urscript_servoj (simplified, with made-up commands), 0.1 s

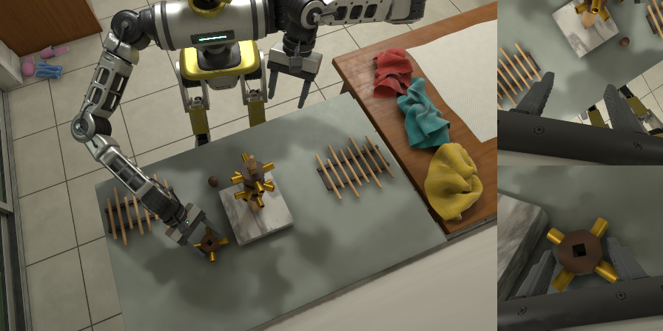R joints 58 35 -72 79 -106 40 -13, 593 -95 30, 47 53 -71, 75 -66 0, 68. L joints 126 58 -84 128 113 -90 -136, 338 163 341, 32 -18 -93, -50 -86 0, 66. Torso joints 340. Base. Camera 810 37 1005, -42 2 -91, 12 99 -4
right: servoj([1.0172, 0.6191, -1.2518, 1.3828, -1.8488, 0.6934, -0.2185])
right: rq_move(97)
left: servoj([2.1976, 1.0141, -1.4698, 2.2343, 1.9672, -1.5684, -2.3743])
left: rq_move(101)
set_torso([0.340])
set_base([0.000, 0.000, 0.0000])

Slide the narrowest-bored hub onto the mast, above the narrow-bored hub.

right: servoj([1.0114, 0.6075, -1.2539, 1.3657, -1.8507, 0.6837, -0.2263])
